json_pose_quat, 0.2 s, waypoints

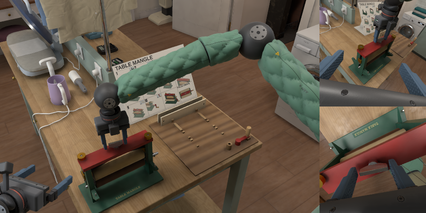R 752 214 237, -2 0 -100, -27 -96 1, 62. L 629 471 365, 53 -76 -37, -82 -58 0, 110. Base. Camera 1 536 1032, 64 -45 -62, -58 -81 -1
{"right": {"position": [0.752, 0.214, 0.237], "rotation": [0.003, 0.991, -0.135, -0.008], "gripper": 0.062}, "left": {"position": [0.629, 0.471, 0.365], "rotation": [0.259, 0.736, -0.381, 0.497], "gripper": 0.110}, "base": [0.000, 0.000, 0.000]}

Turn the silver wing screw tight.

{"right": {"position": [0.752, 0.214, 0.236], "rotation": [-0.001, 0.995, 0.100, -0.011]}}
